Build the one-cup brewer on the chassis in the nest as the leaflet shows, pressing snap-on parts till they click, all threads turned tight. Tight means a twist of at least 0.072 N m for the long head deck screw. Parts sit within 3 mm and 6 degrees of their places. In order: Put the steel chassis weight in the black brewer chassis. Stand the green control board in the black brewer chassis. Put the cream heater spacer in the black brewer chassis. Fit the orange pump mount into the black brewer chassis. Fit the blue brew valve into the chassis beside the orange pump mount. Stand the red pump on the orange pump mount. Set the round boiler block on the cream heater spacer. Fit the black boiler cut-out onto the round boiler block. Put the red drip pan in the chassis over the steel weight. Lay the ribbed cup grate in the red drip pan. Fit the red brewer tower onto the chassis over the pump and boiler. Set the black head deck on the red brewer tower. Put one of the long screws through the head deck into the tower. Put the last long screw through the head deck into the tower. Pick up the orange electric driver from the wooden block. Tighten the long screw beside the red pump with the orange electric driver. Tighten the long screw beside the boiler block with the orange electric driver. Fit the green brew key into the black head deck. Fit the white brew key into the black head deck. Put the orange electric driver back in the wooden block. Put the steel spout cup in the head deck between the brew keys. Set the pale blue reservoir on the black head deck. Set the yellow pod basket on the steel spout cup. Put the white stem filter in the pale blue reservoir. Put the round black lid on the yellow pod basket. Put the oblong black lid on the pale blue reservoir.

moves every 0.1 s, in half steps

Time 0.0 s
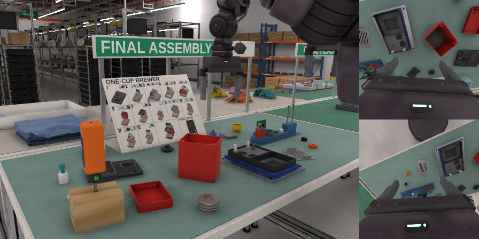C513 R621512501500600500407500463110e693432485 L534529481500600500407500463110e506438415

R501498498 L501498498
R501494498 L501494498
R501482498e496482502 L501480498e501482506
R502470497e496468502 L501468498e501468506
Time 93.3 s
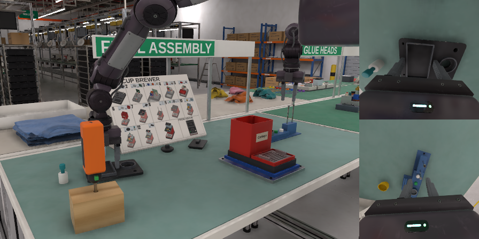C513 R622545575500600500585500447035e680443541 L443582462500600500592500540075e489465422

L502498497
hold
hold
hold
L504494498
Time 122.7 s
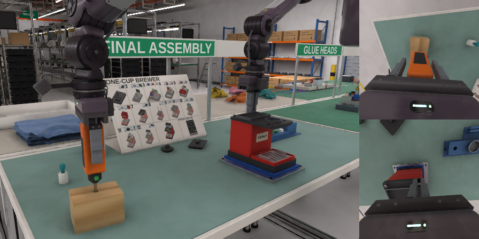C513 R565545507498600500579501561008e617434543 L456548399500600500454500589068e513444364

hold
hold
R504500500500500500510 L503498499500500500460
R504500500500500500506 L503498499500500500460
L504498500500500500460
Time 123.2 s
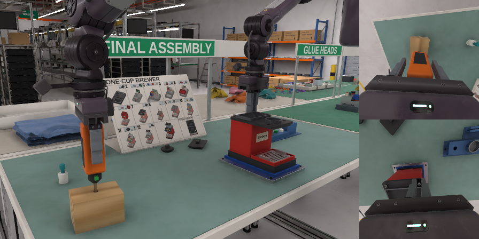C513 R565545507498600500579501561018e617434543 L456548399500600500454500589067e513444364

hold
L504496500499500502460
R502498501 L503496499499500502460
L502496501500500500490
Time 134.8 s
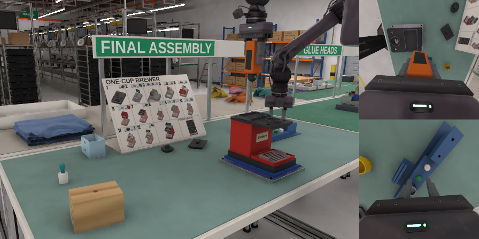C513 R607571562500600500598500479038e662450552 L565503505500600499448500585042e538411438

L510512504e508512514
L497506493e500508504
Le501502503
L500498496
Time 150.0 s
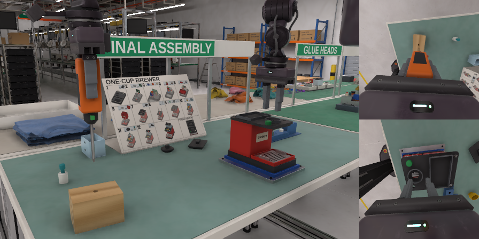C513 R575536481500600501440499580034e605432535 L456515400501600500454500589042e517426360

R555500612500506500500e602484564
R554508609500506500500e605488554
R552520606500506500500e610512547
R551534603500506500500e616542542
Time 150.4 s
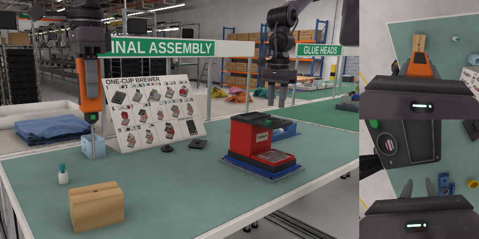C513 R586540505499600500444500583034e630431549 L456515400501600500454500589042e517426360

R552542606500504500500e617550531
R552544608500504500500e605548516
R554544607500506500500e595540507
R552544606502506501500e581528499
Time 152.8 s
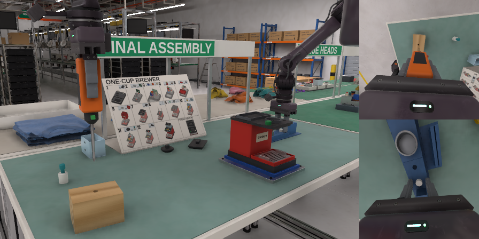C513 R615578568500600500453500588034e664454551 L456515400500600500454500589042e516426360

hold
hold
hold
R503496499
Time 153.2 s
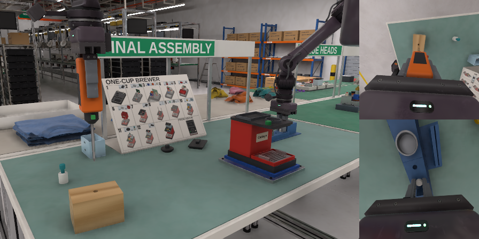C513 R615578568500600500453500588016e664454551 L456515400500600500454500589042e516426360

R503478499
R503456499
R503436499
R501428494
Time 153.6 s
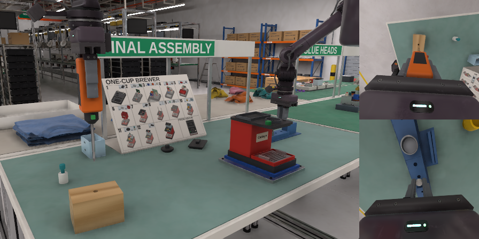C513 R615567568500600500453499588016e669450551 L456515400500600500454500589042e516426360

R495442471
R485458446
R474460420
R469454403
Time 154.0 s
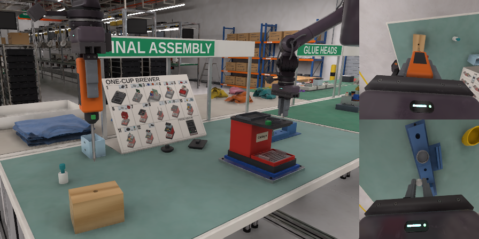C513 R610557554500600501453499588016e673447550 L456515400500600500454500589042e516426360

R466450396e481490507
R467450394e468488510
R469450395e457488513
R468450397
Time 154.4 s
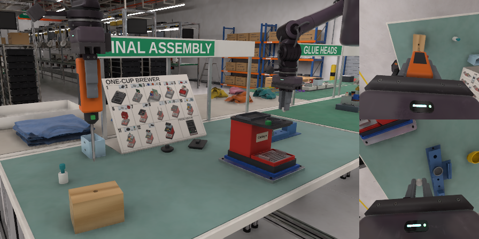C513 R602546531500600501453499588016e668445551 L456515400500600500454500589042e516426360

R466450396
R469450395
R467450394e401478504 Le496500510
R467450394e386460494
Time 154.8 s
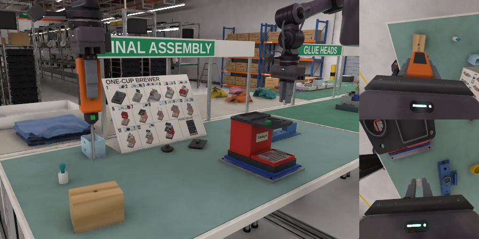C513 R595536510500600500453499588016e650442553 L456515400500600500454500589042e516426360

R469450395e373440480 Le499492509
R468450397500502500500e372428463
R468452397e382438452
R473458403e399442444
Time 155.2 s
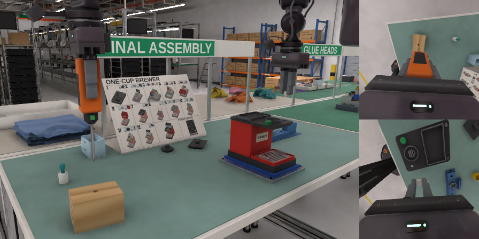C513 R587524485500600501453499588016e622428545 L456515400501600500454500589042e517426361

R484482438e435464457
R497506479
R503510499
R504504505
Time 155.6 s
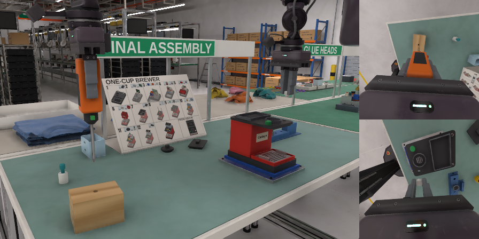C513 R585524479500600501453499589016e614424540 L456515400500600500454500589042e517425361

hold
hold
hold
hold
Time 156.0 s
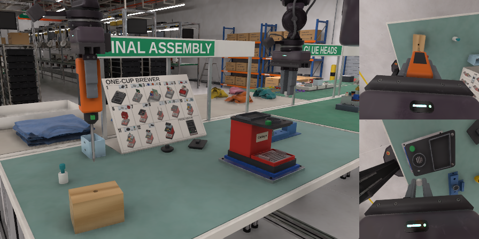C513 R585524479500600501454499589016e613424539 L456515400501600500454500589042e517425361

hold
R504500500
hold
hold
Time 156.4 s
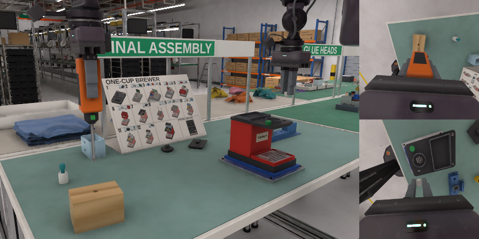C513 R585524479500600501454499589016e613425539 L456515400500600500454500589042e517425361

hold
L504498500
R504510500e500510500 L504506500e497512508
R504526500e500528500 L504522500e497528508
R504540500e500542500 L504536500e497542508
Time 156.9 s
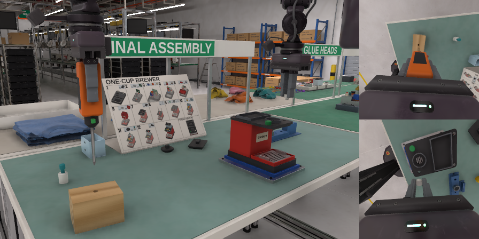C513 R585527479500600501454499589016e613427539 L456518400500600500454500589042e517428361

R502544501e500546500 L504540500e497546508
R502540501e500544500 L503538499e497544508
R503528499e500532500 L503526499e497532508
R504512500
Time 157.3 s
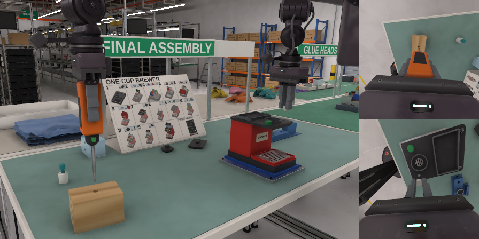C513 R585536479500600501454500589016e613436539 L456527400501600500454500589042e517438361

hold
hold
hold
R503500499 L504498500
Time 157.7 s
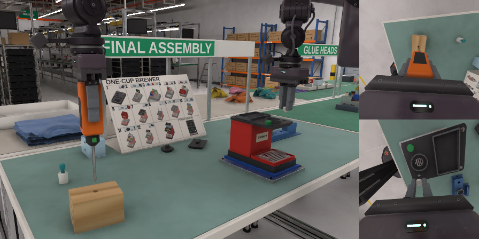C513 R585536479500600501454499589016e613437539 L456527400500600500454500589042e517438361

hold
R501500498
R501504498497500501500
R501514498493500507500
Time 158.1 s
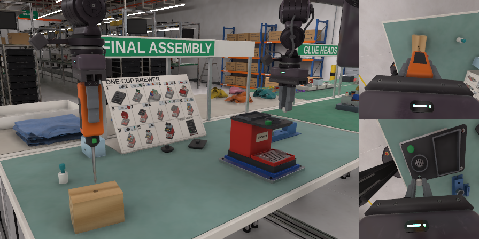C513 R585537479500600500453500589016e613437540 L456527400501600500454500589042e517438361

R501522498489500514500
R502524501493500512500
R503522502
R503516499
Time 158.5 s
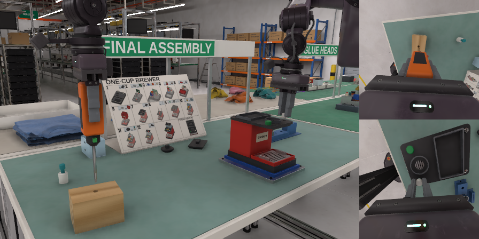C513 R585542479493600495454501589016e617442543 L456527400500600500454500589042e517438361

R503512499
R505506503
R510504506500500500500
R510506506505500492500
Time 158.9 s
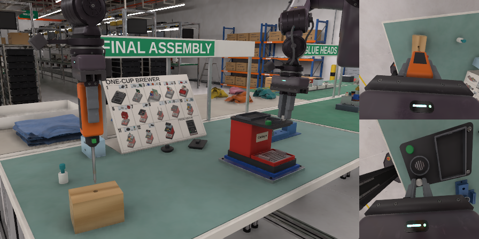C513 R585543479493600495453501588016e618443544 L456527400501600500454500589042e517438361

R505506503510500488500
R504504500509500489500
R504500500
hold
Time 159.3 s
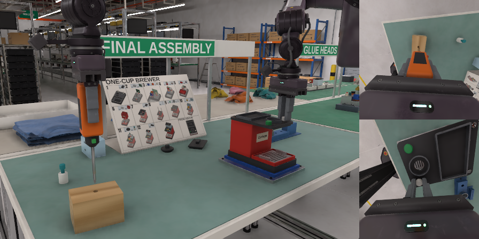C513 R585544479500600500453500589016e612442540 L456527400501600500454500589042e517438361

hold
hold
R503510499
R501520498
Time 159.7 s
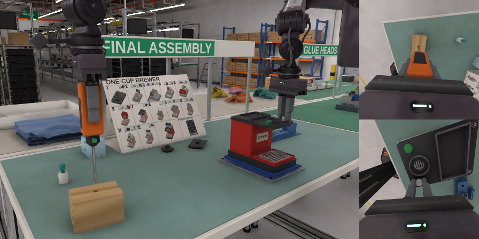C513 R585545479500600500454500589016e611443540 L456527400500600500454500589042e517438361

R501520498
hold
hold
hold
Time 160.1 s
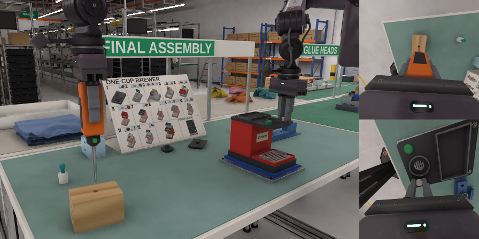C513 R585545479500600501453500588016e611443539 L456527400500600500454500589042e516438361

R503510499
R503502499499500502512
hold
hold
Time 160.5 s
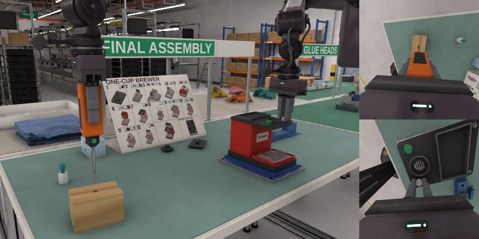C513 R585545479500600500453500588019e611443539 L456527400501600500454500589042e516438361

hold
R503494499
R503470499 L504504498
R504452505500502500540 L503512495
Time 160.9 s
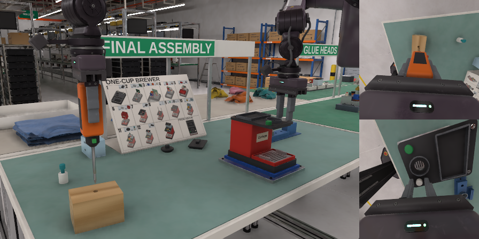C513 R585543479500600500453500588028e612441540 L456528400500600500454500589042e516438361

R508460529500512500500 L503508495
R512478557500522500500e564484533
R517494586500534500500e586494540 L503494502499502502500
R520504604500540500500e597504537 L505494503
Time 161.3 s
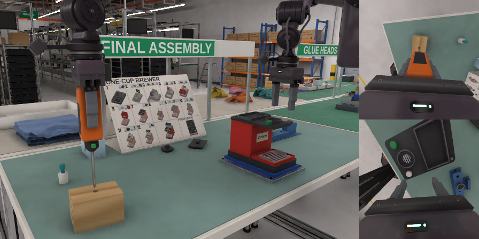C513 R586537490500600500469500595068e626438546 L456529399500600500455500589042e516439360

R520524607500542500500
R521542603500542500500
R518552599500540500500
R518552599502540501500
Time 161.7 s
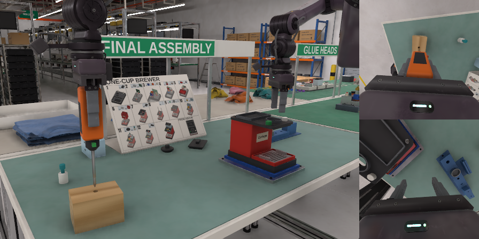C513 R590543511500600499496501600068e645444552 L456529399500600500455500589042e516439360

R520552600502540501500
R519550602500540500500e547540504
R519550602500540500500e532534501
R520552600502540501500e519526500
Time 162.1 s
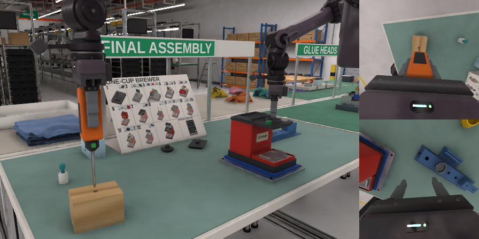C513 R594557536500600499531501595068e657451553 L456529399500600500455500589042e516439360

R518552596502538501500e516532501
R517550586502536501500e507534500 Le497502508
R510536551502522501500
R504522517
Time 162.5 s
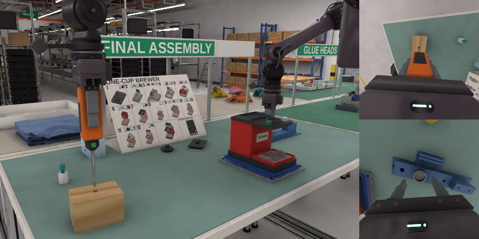C513 R597567554500600500553500585068e659457553 L456529399500600500455500589042e516439360

R503512499
hold
hold
R501498498
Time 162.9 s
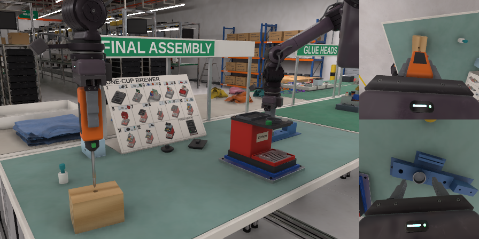C513 R597569554500600500553500585068e659458553 L456529399500600500455500589042e516439360

hold
hold
L503498499
L503504499503498499500
L503506499
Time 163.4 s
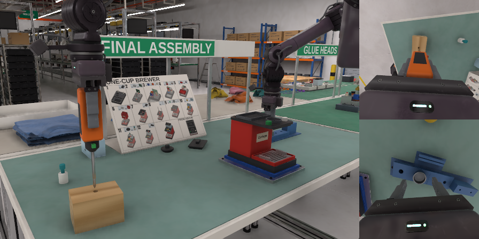C513 R597569554500600500553500585068e659458553 L456530399500600500455500589042e516439360

L503506499
L504506500
L504508500e494514506
L506508499
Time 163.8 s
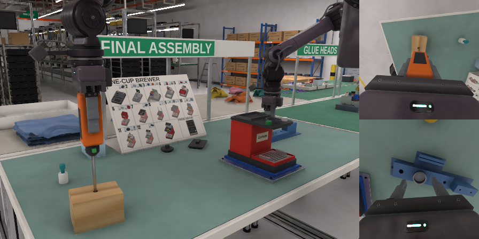C513 R597569554500600500553500585068e659457553 L456532399500600501454499589042e516441360

L504508498
L503506499
L503506499
L503506499
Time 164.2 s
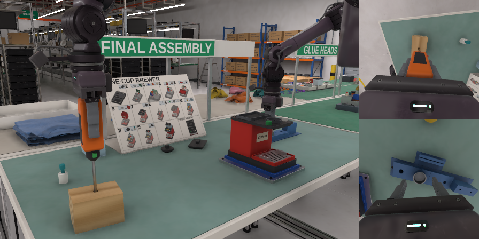C513 R597569554500600500553500585068e659457553 L456535399501600501454499589042e516442360

L503506499
L504506500
L504508500
L503506499
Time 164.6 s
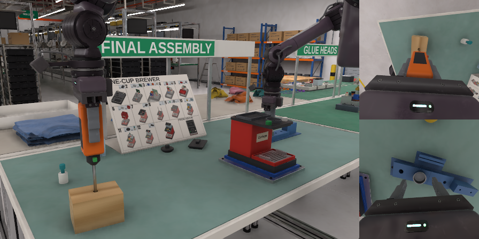C513 R597569554500600500553500585068e659457553 L456538399501600501454499589042e515443360

L503502499
hold
hold
hold
